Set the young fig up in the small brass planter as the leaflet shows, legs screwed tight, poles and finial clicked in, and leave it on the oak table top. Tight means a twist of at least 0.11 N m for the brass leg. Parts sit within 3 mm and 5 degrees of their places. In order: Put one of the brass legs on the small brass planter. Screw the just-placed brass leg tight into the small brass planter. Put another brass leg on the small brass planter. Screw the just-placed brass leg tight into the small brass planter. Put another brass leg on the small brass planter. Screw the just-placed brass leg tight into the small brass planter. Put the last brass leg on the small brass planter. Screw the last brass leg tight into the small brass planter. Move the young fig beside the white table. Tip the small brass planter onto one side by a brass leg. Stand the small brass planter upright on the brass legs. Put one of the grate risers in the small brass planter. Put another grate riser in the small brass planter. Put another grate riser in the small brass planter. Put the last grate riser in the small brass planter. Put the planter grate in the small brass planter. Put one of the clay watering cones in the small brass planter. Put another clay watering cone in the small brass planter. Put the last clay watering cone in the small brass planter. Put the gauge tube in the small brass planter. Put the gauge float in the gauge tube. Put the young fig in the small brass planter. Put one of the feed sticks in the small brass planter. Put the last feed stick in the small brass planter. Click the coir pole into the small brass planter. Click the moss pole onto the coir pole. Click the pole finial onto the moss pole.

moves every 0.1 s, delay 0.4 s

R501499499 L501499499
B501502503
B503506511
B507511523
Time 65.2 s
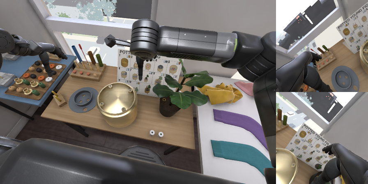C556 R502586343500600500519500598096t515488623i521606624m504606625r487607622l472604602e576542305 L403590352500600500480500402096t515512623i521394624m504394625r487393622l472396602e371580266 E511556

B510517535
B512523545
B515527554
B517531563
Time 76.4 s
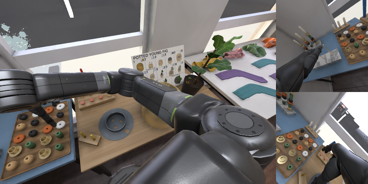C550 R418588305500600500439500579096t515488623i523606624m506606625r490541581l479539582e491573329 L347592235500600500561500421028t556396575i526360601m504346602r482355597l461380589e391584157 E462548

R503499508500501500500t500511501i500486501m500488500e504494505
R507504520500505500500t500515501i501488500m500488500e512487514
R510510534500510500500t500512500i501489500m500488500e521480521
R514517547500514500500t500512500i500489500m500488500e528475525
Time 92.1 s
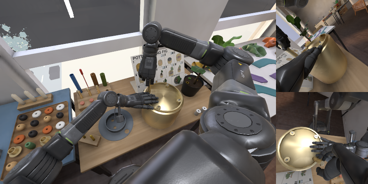C550 R514597360503591542493542410026t515527624i524567625m506568625r490540566l479540559e579557337 L503635337528595512410530467030t557396574i527356597m504346600r482355597l460377585e426595261 E462548

Lt491497500m502516515
Lr501503503
Lt490497500l499501501
Ll499500500
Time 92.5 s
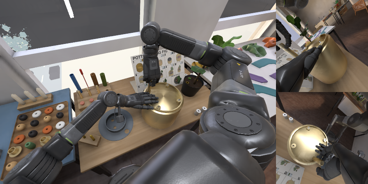C550 R514597360486591540530542415026t515527624i524567625m506568625r490540566l479540559e579557338 L503635337528595512411530467030t556396574i527356597m504346601r482355598l460377585e426595261 E462548

hold
R498500500 Li500506506
Lt490496500m502517515l501500500
Ri499500500
hold
Lt491497500r501502502
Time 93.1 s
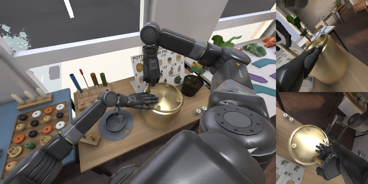C550 R514597361487591540530542414026t515527624i524567625m506568625r490540566l479540559e578557338 L503635337528595512411531467030t556396574i527357597m504346601r482355598l460377585e426595261 E462548

Rt500501500m500498500 Lt489496500
R499499500500497500500t500507500m500495500 Lm502517516
R499499500500495500500t500509500
R499500501500496500500t500503500m500500501 Lt486495500
R499500501500500500500t500502501m500501500 L497511499t487496500i500506505
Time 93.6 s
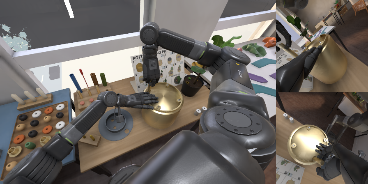C550 R513597361487591540530542414026t515527624i523568625m506567625r490540566l479540559e578557338 L503635337528595512411531467030t556396575i527357597m504346601r482356598l461377585e426595261 E462548

R499500501500511500500t501503499i500497499m500496498 Lt486495500
R499500500500523500500t502517494i499491498m500489496r500500498l500500498 Lt490496500
R498500500500538500500t503527488i498485496m499484494r500500497e503497499 Lt486496499i501504505
R497499501500550500500t503528486i498485495m499483492r500500497l500500497 Lt487496500m503518516
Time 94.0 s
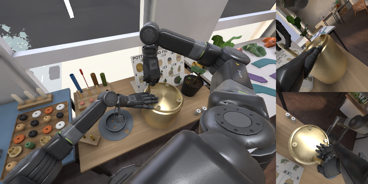C550 R513597361485591539533542416019t515533624i523568625m506566626r490540566l479540559e578557338 L503635337528595512411531467030t556396574i526357597m504346601r482355598l461377585e426595261 E462548

R497499501501555500500t503528486i498485495m499483492r500500497 Lt490497500
R497499501501556500500m500485493r500500497l501501498 Li500506506
R498499501501556500500m500487494r500500497l501501498 Lt489496500i500505506
R498499500501556500500t503528487i497484495m500489496r500500497l500501498 Lt491497500i500505506
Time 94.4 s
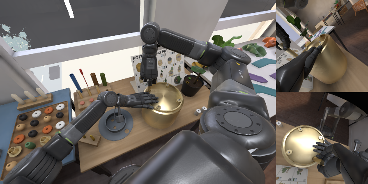C550 R514597361506591541489542410012t515537623i524565625m506563625r490540563l479540557e579556337 L503634337528595512411531467030t555396574i527357597m504346601r483355597l461377585e426595261 E462548

R498499500501556500500 Lt490497499m503518516
R498499500501556500500r500501497l500500498 Lt491497499
R498499500500556500500e509494494 Lt490497499i500505505r501501502
R498499500500556500500i498485495m501491496l500501498 Lt489497500
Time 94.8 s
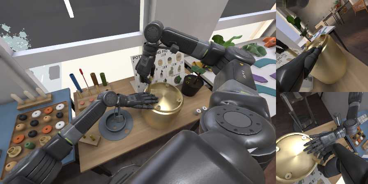C550 R514597361534591525427542446010t516537623i524565625m505559624r490540560l479541554e582556336 L503634337528595512411531468030t556396574i527357597m504346601r483356598l461377585e425595261 E462548

R498499500500556499500t503527487m501492496r499501499 Lr500501502
R498499500500556499500 Lr500502502
R498499499500556499500 Lm503519517r500504504
R498499499500556500500t502526488i497486495r500502499 L497510499
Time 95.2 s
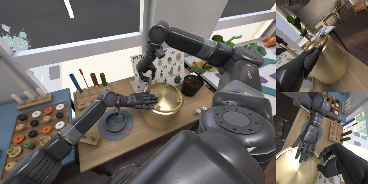C550 R514597360541591492410542515010t515536623i524565625m505559624r491541557l479541552e586555333 L503635337528595512411531468030t556396574i527357597m504346602r483355598l461377585e425595261 E462548

R497499499500556500500m500492496 Lr500501500
R497499499499556500500 Lt489496499i500504504r500501500
R497499500499555500500e495498504
R498499500499555500500t503527488 Lr500502502
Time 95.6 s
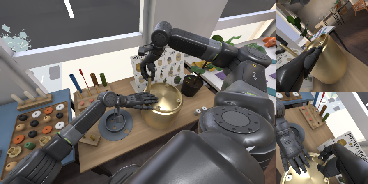C550 R514597360523591465450542576010t516536623i524564625m505559624r490542556l478542551e588554331 L503635337528595512411531467030t556397575i527357597m504347602r483356598l461377585e425596261 E462548

R498499500499556500500 Lt489496499i501504504r500502503
R497499500499555500500
R497500501499545500500
R497500501499533500500 Li501504505r500501501
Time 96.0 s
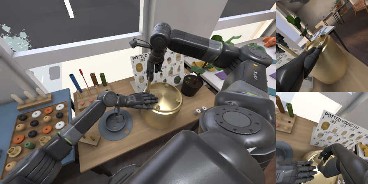C550 R514597360495591459511542590010t515536623i524565625m505559624r490543556l478542551e588553331 L503634337528595512411531467030t556396574i526357597m504346602r483356597l461377585e425595261 E462548

R497500502500518501500t503527487i497484495m501491496
R497499503500506501500 Lr500500501
Li501504504m504519517
hold
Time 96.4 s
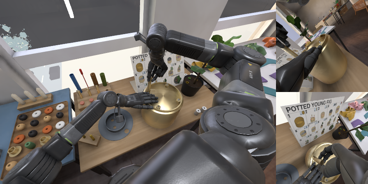C550 R514597360468591474570542558010t515537623i524565625m505559624r490543556l478542551e584555334 L503634337528595512411530467030t555396574i526357597m504346602r483356598l461377585e425595261 E462548

Li502504504r499500500
R499500501500500500500 Lr499501501
Lm505520517
Lt490497500r500501500
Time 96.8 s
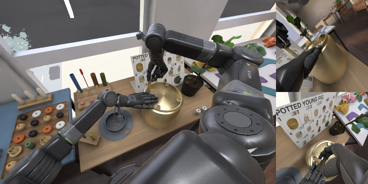C550 R514597360467591475573541554010t515537623i524565625m505559624r490543556l478542551e584555334 L503634337528595512411530467030t555396574i526357597m504346601r482355597l461377585e425595262 E462548

hold
R499500501500500500500
Rt502527487i498483494 Lr500501501
Lr500502502
hold
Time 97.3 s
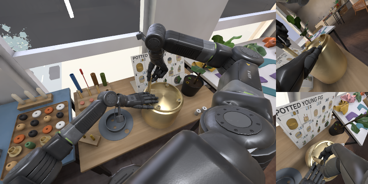C550 R514597360467591476574541554010t515537623i524565625m505559624r490543556l478542551e585555334 L503634337528595512411530467030t556396574i527357597m504346601r482355597l461377585e426595261 E462548

Rt501520492i497488496m500494498 Lm505520517r500502503
R498500502499502501500t500506498i499497499m500498499 Lr500502503
R497499503499501502500t500499500i500501500m500501500 Lr500502502
R497499503499490502500t500499500i500501500m500502500 Lm505520517r500501501
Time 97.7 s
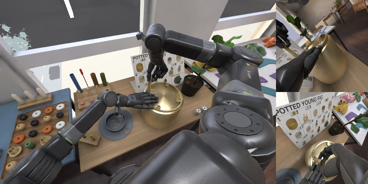C550 R514597359467592476574540553010t515537623i525565625m505559624r490543556l478542551e584555334 L503634337528595512411530467030t556396574i527357597m504346601r482356597l461377585e426595261 E462548

R496500503500476501500t500499500i500502500m500502500 Li501503504
R496500503500460501500t500498500i500502500m500503500
R495499503500449501500t501493500i500504500m501506501r500499502l500499501 Lm505520518
R495499503501443501500i499505500m501508501r500498504l501498503 Lt489496499r501501501
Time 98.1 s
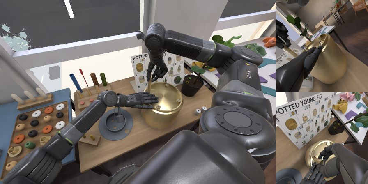C550 R514597360466591476575541552012t515535623i525566625m505560624r490543556l478542551e584555335 L503634337528595512411530467030t556396575i527357597m504347602r482356598l461377585e425595261 E462548

R494500503501442500500t500494500i499503500m501509502r500497505l501497504 Li501504504m505521518
R495500501500442500500t500497501i499499501m502507502r500499506l500499505
R497500499500443500500i500497500m501501501l500500504
R498499499500443500500i500496500m501498500r500500504l500500502 Li500503503
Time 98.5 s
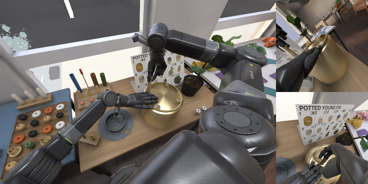C550 R514597360485590460533543584021t515530624i525570625m505563624r490542557l478541552e587554332 L503634337528595512411530467030t556396575i527356597m504346602r482355598l461377585e425595261 E462548

R498500498500444500500l500500502
R498500498500444501500r500500502e497498502 Lr500501501
R498500498500443501500r500500501l501500502 Lm504521518
R499499498500444500500
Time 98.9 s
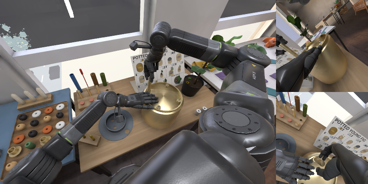C550 R514597360519590462460543581029t515526624i524570625m506570626r490541563l478539557e588554332 L503634337528595512411531467030t556396574i527357597m505346602r483355597l461377585e425595261 E462548

R499500497500445500500 Lr500501502
R500499498500444500500
R500499498500443500500 Lt488496500r499501502
R501500498500443500500 Li499503503r499500500
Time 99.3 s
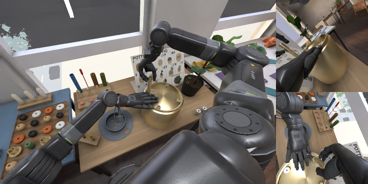C550 R514597360540591487413542526027t515526625i524568625m507568625r490540566l479539559e586555333 L503634337528595512411531467030t556396574i527357597m505346602r483355597l461377585e425595261 E462548

R501500498500443500500e492501505 Lm503522517
R501499499500444500500 Lt489496500r500501501
R501499499500444500500 Lt488496499
R501500499500444500500 Lt489496499i500503504m503522518
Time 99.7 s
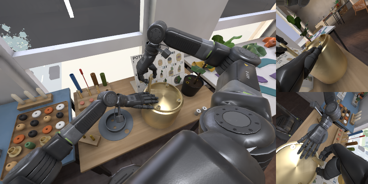C550 R514597360537591520421542456027t515526625i524568625m507568625r490540566l479539560e582556335 L503634337528595512411531467030t556396574i527357597m505346602r482355598l461377585e426595261 E462548

R502500500500447500500 Lt488496500m503523518r500500499
R501499500500456500500 Lt489496500i500503503
R501499500500469499500 Lm503523519
R500500500500483499500 Lt490496499r500499498
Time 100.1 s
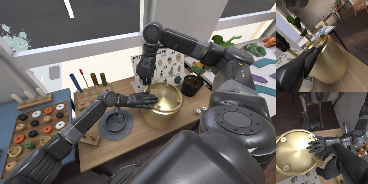C550 R514597360510591541477542412027t515526625i524568625m507568625r490540566l479539560e579557337 L503634337528595512411531467029t556396574i527357597m505347602r482356598l461377585e426595261 E462548

Li500502503
Lt491497499m503522519
Lt490497499r500499497
Rt500501500m500499500 Lt491497499i500502502m503521518r501499497
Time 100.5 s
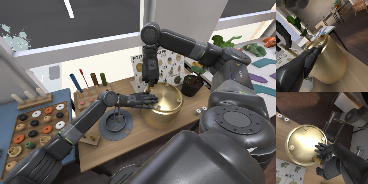C550 R514597360487591540528542414027t515526625i524568625m507568625r490540566l479539560e579558338 L503634337528595512411531468029t556396575i527357597m504347602r482356599l461377585e426595261 E462548

R499499501500498500500t500506500i500495500m500495500 Lt490497499r501499496
R500499501500496500500 Lt489496499r500498495
R500499500500496500500t500505500i500499500m500495500 Lr500498496
Rt500503500i500498500m500499500 Lt488496500r500500501
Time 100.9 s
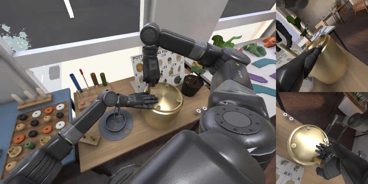C550 R514597360487591540530542414027t515526625i524568625m507568625r490540566l479539560e579558338 L503634337528595512411531467029t556396574i527357597m504347602r482356599l461377585e426595261 E462548

R499499501500506500500t500508498i499494499m499495498r500500499l500500499 Lt490497500
R499500501500518500500t502519493i498488497m499490495r500500497l500500497
R498500501500532500500t503527487i498484494m499485492e503497499
R497500501500546500500t504529486i497483493m499484492r500500497l501500497
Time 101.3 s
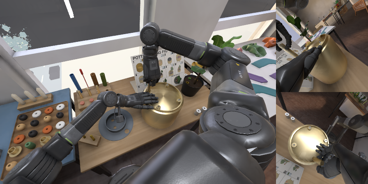C550 R514597360485591539534542416018t515532625i524566626m507565626r490540566l479539560e579558338 L503634337528595512411531467029t555396574i527356597m504347602r482353594l461377585e426595261 E462548

R497499501500554500500t504528487i497484494r500500497
R497499501501557500500r500500497l501501498 Lt490497500
R497499500501556500500i497483494m501488495r500500497l500500498
R498499501501556500500l500500498 Lm503521518
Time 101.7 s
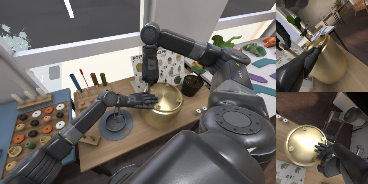C550 R514597361495591542512542410013t515536624i524564625m506564625r490540563l479539557e579557338 L503634337528595512411531467029t555396574i527356597m504347602r483355597l461377585e426595261 E462548

R498499501501556500500r500501497l500500498
R498499500501556500500
R499499500501556500500e511494493
R499499500500556499500r499501499l500501499
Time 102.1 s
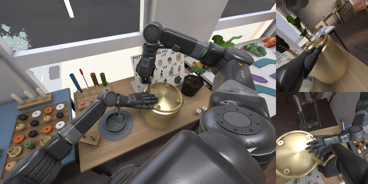C550 R514597361529591530438542434011t515536623i524564625m505561624r490540560l479540554e581557336 L503634337528595512411531467029t556396574i527357597m504347602r483355597l461377585e425595261 E462548

R499499500500556499500
R499499500500556499500
R499499500500556500500r500501499l500501499 Lt490497501i500503502
R499499500500556500500
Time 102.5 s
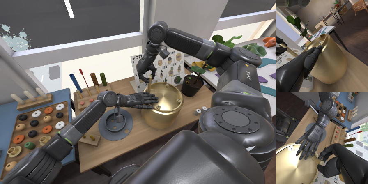C550 R514597360542591500409542499011t515536623i524564625m505561624r490541557l479540552e586555333 L503634337528595512411531468029t556396574i527357597m504347602r483355597l461377585e425595261 E462548

R499499499499555499500
R499499499499556499500 Lt488497500i500503503
R499500499499556500500e498497502 Lt491497500
R499499499499556500500 Lt490497500
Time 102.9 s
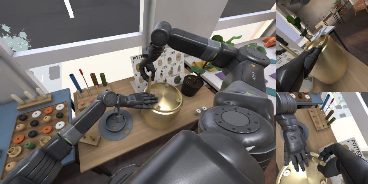C550 R514597360528591470437541565011t515536623i524564625m505561624r490542556l478541551e588554331 L503634337528595512411531467029t556396575i527357597m504347602r483355597l461377585e425595261 E462548

R499499499499556500500 Lt491497500
R498500499499556500500 Li500502503
R498500499499549500500
R497499500499538500500 Li500503504
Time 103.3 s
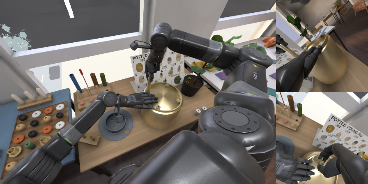C550 R514597360502591459494541591011t515536623i524564625m505561624r490542556l478542551e588553331 L503634337528595512411531467029t555396575i527357597m504347602r483355597l461377585e425595261 E462548

R497500500499523500500 Lt492498500i500502503m504520518
R497500501499510501500
hold
Rt503527487i497482493m501489495r500501500 Li500502502
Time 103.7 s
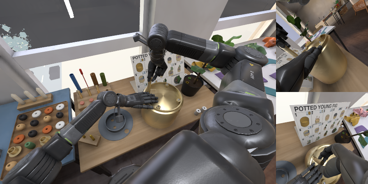C550 R514597360472591469560541569011t515536623i524564625m505561624r490542556l478542551e586554333 L503634337528595512411531467029t555396575i527357597m504347602r483355597l461377585e425595261 E462548

Lt491497500
R499500501500500500500 Lt490497500
hold
Lt491497500i501502502m503520517
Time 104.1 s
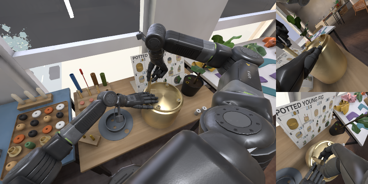C550 R514597360467591475573541554011t515536623i524564625m505561624r490543556l478542551e584555334 L503634337528595512411531467030t555396574i527357597m504346602r483355597l461377585e425595261 E462548

hold
R499500501500500500500m500490496
hold
Lt492497500
hold
Rt502525489i497484494m500491496 Lm503521517
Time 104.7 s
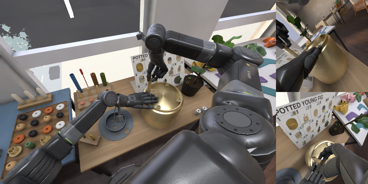C550 R514597360467591476574541553011t515536623i524564625m505561624r490543556l478542551e584555334 L503634337528595512411530467030t555396574i527357597m504346602r483355597l461377585e425595261 E462548

R499500501499501501500t501512496i499493498m501496499
R497499501499503502500t501500500i500501500m501500500
R497499501499495502500t500499500m500501500 Li500502502m503521518
R496500502500482501500t500499500i500501500m500502500
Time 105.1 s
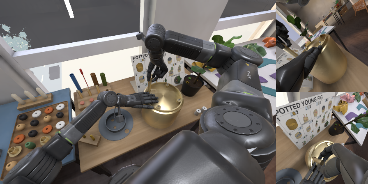C550 R514597360467592476575540553011t515536623i524564625m505561624r490543556l478542551e584555334 L503634337528595512411530467030t556396574i527357597m505346602r483355597l461377585e426595261 E462548

R496500503500465501500t500498500i500501500m500503500 Li500502503
R496500502500452501500t500497500i500503500m500505501
R495500502500445500500i500504500 Lt491498500
R496500501500443500500i500502500m500503500 Li500501502
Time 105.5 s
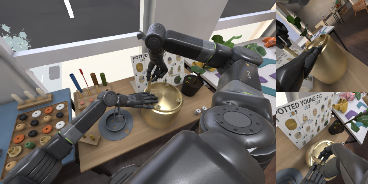C550 R514597360467591474572542555014t515534624i524566625m505562624r490543556l478542551e585555334 L503634337528595512411530467029t556396574i527357597m505347601r483355597l461377585e425595261 E462548

R496499500500443500500i500499500 Lt492498500m503522519r499501501
R497499499500444500500i500497500 Lt490498500
R497500499500444500500t500496500i499498500m501500500r500498503l500499504 Lt492498500
R498500499500444500500r500497504l500499503 Lt493498500i499502502
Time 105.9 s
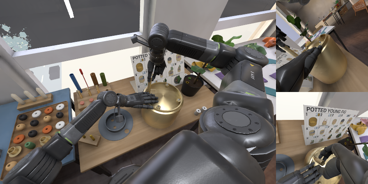C550 R513597360490591459521542588022t514531624i524569625m504567625r490543556l478542551e587554332 L503634337528595512411531467030t556396574i527356597m505347601r483355597l461377585e425595261 E462548

R498500499500444501500t501496501m501500501r500498507l501498506e499498501 Lt495498500i499501501m503521518
R498499498500444501500i500501500m501500501 Li499502502r500500501
R499499498500444500500r500500504l500500503 Lt494498500i500501500r501500500
R499500498500444500500r500500502l500500502 Lt492497500
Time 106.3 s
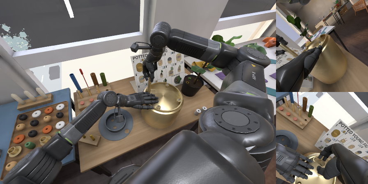C550 R514597360523590464450543576023t514529624i524567625m505567624r490542558l478541553e587555332 L503634337528595512411531467030t556397574i527356597m505347602r482355597l461377585e425595261 E462548

R500500498500444500500r500500502 Lr500499498
R500500498500444500500 Lt490497500i499500499m502520518r500499499
R500500498500443500500 Lt490497500i499500499r500499498
R501499498500444500500 Li500500499
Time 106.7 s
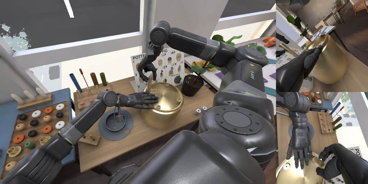C550 R514597360542591492411543516026t515526625i524568625m506567625r490540564l478540558e585555334 L503634337528595512411531467030t556397574i527357598m505347602r482355598l461377585e425595261 E462548

R501499498500444500500e494500504 Li500500498m502519517r500499498
R502500499500444500500 Li500499497m502521517
R502500500500444500500 Li500498496
R501500500500444500500 Li500498495m503519516r500499497
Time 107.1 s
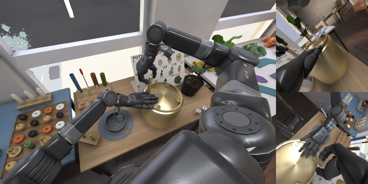C550 R514597360534591525427542446026t515526625i524568625m506567625r490540566l478539559e582557336 L503634337528595512411531467029t555396575i526357598m504347603r482356598l461377585e425595261 E462548

R501499500500452499500 Lt490497500i500497494r500499496
R501499500500463499500 Lr500499496
R500499501500478500500 Li500501502r500500499
Li500501502m503520518r500500501
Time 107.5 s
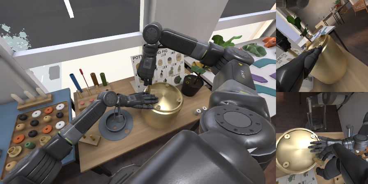C550 R514597360509591541479542412026t515526625i524568625m506567625r490540566l478539559e580557337 L503634337528595512411531467030t555396575i526357597m504347602r482356599l461377585e425595261 E462548

Li500502504r500500502
R499500500 Lm503521518r500501502
Lr500501502
R499500500500499500500t500505500i500496500m500496500 Ll499500501
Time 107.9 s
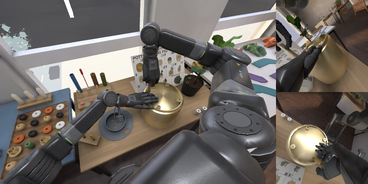C550 R514597361486591540529542414026t515526625i524568625m506567625r490540566l478539559e579557337 L503634337528595512411530467031t555396574i526355594m504346601r482355595l461377585e426595261 E462548

R500499500500496500500t500506500i500491500m500495500 Ll499500500
R500499500500495500500t500506500i500499500m500495500 Lt491497500m503521518
R500499501500497500500t500505500i500502500m500495500
R499500501500502499500t500504499i499495499m500497499 Lt491497500l501504504
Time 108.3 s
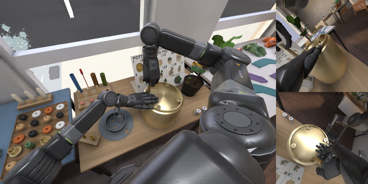C550 R514597361486591540529542414026t515526625i524568625m506567625r490540566l478539559e579557338 L503634337528595512411530467030t555396574i526356596m504346601r482355597l461377585e426595261 E462548

R499500501500513499500t501515494i499488497m500492496r500500498l500500498 Ll500501500
R498500501500526500500t503526489i498483495m500486493r500500497l501500497
R497500501500541500500t504527488i497484495m499485493r500500497e503497499 Ll499500499
R497500501501552500500t504529487i497484494m499483492r500500497l501501498 Ll499500499
